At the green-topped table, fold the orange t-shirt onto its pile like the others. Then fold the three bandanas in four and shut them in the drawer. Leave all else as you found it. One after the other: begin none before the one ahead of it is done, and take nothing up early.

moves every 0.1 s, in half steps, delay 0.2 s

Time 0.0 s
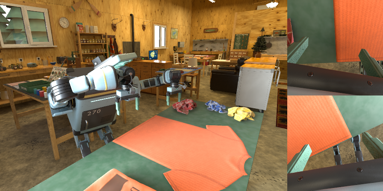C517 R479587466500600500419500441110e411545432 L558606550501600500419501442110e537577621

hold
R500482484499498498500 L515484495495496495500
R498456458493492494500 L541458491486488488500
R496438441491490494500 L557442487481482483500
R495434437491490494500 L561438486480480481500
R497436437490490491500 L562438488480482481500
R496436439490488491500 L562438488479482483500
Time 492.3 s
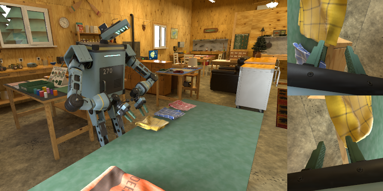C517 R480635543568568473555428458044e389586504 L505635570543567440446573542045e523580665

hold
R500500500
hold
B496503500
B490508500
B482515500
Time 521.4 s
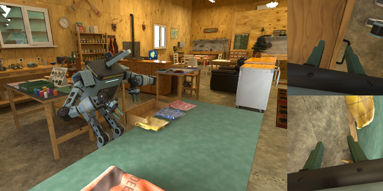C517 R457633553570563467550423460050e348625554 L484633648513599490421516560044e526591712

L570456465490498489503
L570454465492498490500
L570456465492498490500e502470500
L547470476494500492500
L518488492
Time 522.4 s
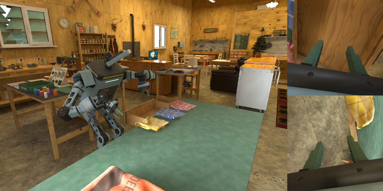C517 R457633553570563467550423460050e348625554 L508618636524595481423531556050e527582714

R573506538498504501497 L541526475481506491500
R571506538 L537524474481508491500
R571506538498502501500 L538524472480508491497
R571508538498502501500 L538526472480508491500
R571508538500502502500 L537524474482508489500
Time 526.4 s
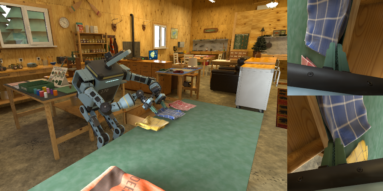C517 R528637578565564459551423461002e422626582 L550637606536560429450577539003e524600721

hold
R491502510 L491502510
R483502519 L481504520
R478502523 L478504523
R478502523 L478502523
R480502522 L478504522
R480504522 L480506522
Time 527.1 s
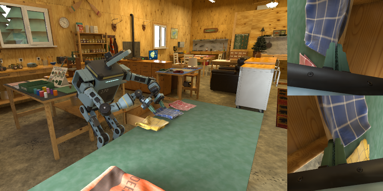C517 R524638582565564459551423461002e421628582 L546637610536560429450577539003e524601725

R483510521501500502500 L483510521501500502500
R487518520503500505500 L487518520505500505500
R489522520505500505500 L489524518505500505500
R489524520505500505500 L487524520505500505500
R489524520504500507500 L487524520504500507500
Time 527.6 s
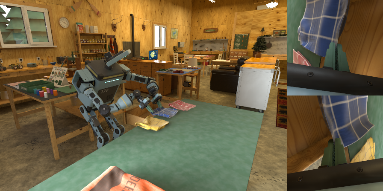C517 R520641588563566460552425459002e419631583 L542641616534563430448575541002e523601730

R489522520504500507500 L489522518504500507500
R488524518505500505500 L489524518503500505500
R488526518505500505500 L487526520505500505500
R489528518504500507500 L488528518506500508500
R492528517504500507500 L490528516506500508500
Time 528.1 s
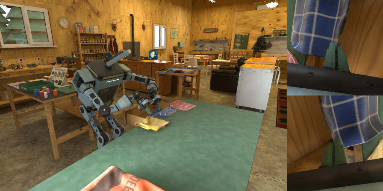C517 R517647593559571463557430456002e417634586 L538648621531567432444570544002e522603734

R490532516506500508500 L492532517506500508500
R489532518506500508500 L491532519506500508500
R492530517506500508500 L490532516506500508500
R492530517506500510500 L490530516506500508500
R490532516506500510500 L490530516506500508500e501494504
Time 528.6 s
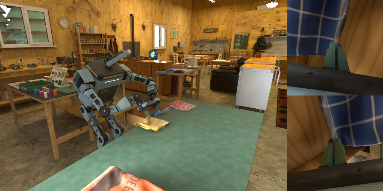C517 R514656598554577466561436453002e416637589 L536656626526573437439563548002e521604736

R490532516506500508500 L492532517506500510500e501494504
R488534518508500510500 L490534516508500510500e500500502
R486536517509500513500 L486536517509500513500e499506498
R486536515511500513500 L484536515509500513500
R486534515509500513500 L484534515509500513500
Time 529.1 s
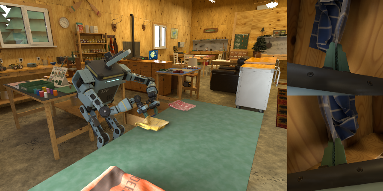C517 R511665603547584472566446449002e416638592 L533665630520579442434555551002e521604737

R490520508506500508500 L490522508506500508500
L497508503
R500500500
hold
hold
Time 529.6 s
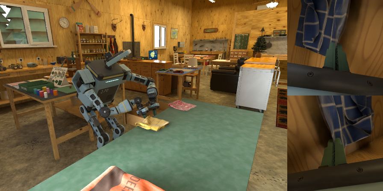C517 R509670605541588477570454446002e415640594 L530671633514583446430547554002e520605736

hold
hold
L502498500
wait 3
R510480494499500498500 L510482494499500498500
R522462487497500495500 L520462486497500497500
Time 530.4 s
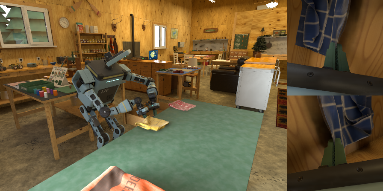C517 R509670605541588477570453446002e415640594 L531670633514583446430547554002e521605737

R526454486495500495500 L525454483497500495500
R524458485495500495500 L524458485497502495500
R524456485495500495500 L524456485497502495500
R522458485497500495500e521474489 L524456485497500495500
R522460485497500495500 L522460485495500495500
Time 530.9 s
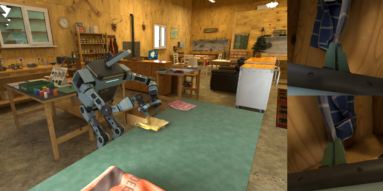C517 R514660602545586474568448447002e419636593 L536660629517581444433551553002e522602736

R525464483497500495500 L522466485495500497500
R524466487497500495500 L524466485497500495500
R524466487495500495500 L526464486497500495500
R524468485495500495500 L524466485497500495500
R524466485497500495500 L522466485495500495500
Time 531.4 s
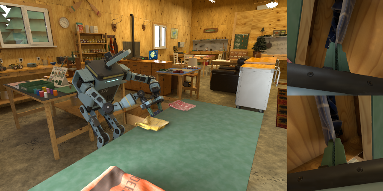C517 R522649597549582471565443449002e425628591 L543649625520578441435556551002e523598733

R519470488497500495500 L519470488
R514472491 L515472489497500497500
R513474491497500497500 L513474491497500495500
R513476491497500497500 L512476493497500495500
R507486496 L507486496
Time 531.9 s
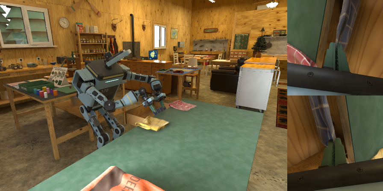C517 R526641594552580469563440451002e428624590 L548641622523575438437560549002e524596732

hold
hold
R500500500
hold
L502500500
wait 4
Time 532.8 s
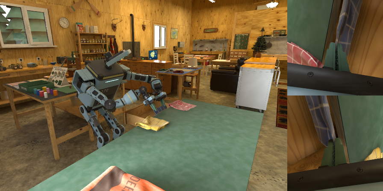C517 R528639593552579468562439452002e430622590 L549639621524574437438561549002e524595731

R487508509502500500500 L487508509501500502500e501494506
R475516517503500503500 L475514519503498505500
R471518520505500505500 L470516522505498505500
R473518520505500505500 L473518520505500505500
R475522519503500505500 L475522517503500505500
R476526515503500505500 L476526515503500505500
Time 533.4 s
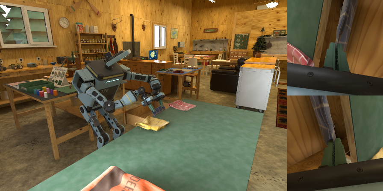C517 R523642597551581470564441450002e428625590 L544642625522576440436558550002e524595734

R478526513503500503500 L478528515503500503500
R478526513503500503500 L478526513503500503500
R478526513503500505500 L478528513503500505500
R478528513503500505500 L478528513503500505500
R478528513503500505500 L478526513
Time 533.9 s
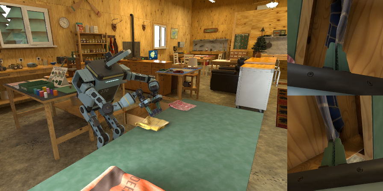C517 R516649601548583472566445448002e423631591 L538649629520579442434554551002e523597737

R478528513 L478526513503500503500
R480528514503500503500 L480530514503500505500
R480530514503500505500 L480532514503500505500
R483532512503500505500 L480534514503500505500
R483534512505500505500 L483532512505500505500
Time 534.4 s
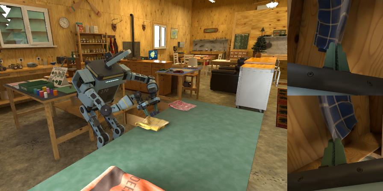C517 R511657605545586475568449447002e419636592 L532657632517581444432551553002e522600739

R481534512505500505500 L483532512505500505500
R481532512503500505500 L481532512503500505500
R481532512503500505500 L480534514503500505500
R483530512503500505500 L483532512503500505500e498504501
R488520507 L488518507
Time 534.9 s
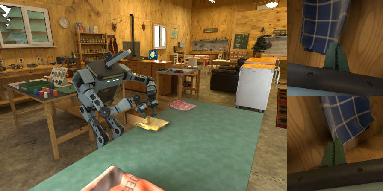C517 R505666609540589478570454445002e414640594 L527667636513584447429545554002e520604740

L496506501502500500500
L500502500
hold
hold
hold
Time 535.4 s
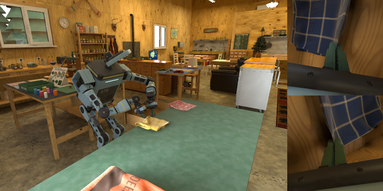C517 R503669610539589478571455445002e413641594 L525669637512585448429544555002e520604740

R499502504 L498502501
R497506505502500500500 L495506505
R495508505 L495508505
R495508503501500502500 L495508505501502502500
R495510505 L495508505
R495510505501500502500 L495508505
R495508505 L493510504
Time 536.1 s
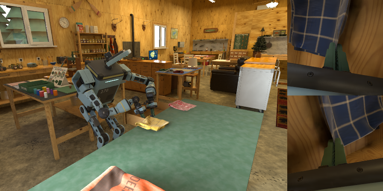C517 R503670610539590479571456445002e412642595 L524671638511585448429543556002e520604741

R495508503 L493508502
R495508503501500502500 L495508503501500502500
R495508503 L497508503
R495510503 L497510503
R495512503 L495512503
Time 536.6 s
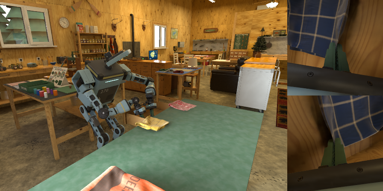C517 R501673612538590480571458444002e411643596 L523673639510585449429542556002e519605741

R497512503501500502500 L495514505501500502500
R502498499500500500500 L502500499502500500500
R503494497500500500500
L502500499
hold
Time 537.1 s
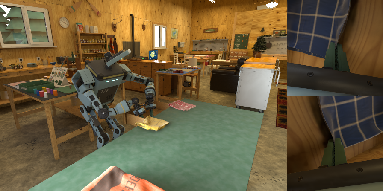C517 R501673612538590480571458444002e411643596 L522673639510585448429543556002e519605741

hold
hold
R507500496 L505502497501500502500
R513498491 L510502492
R515498489 L514500491
R515500487 L515500489
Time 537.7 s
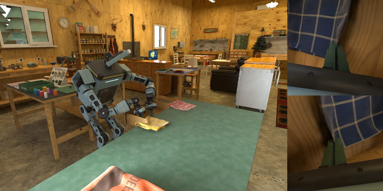C517 R501673611537591480572458444002e412643596 L523673639509586449428541556002e519605740

R516500485 L516500485
R518500484 L518500484498500500500
R520500484 L520500484
R520500484 L520500484
R520500484 L521500482
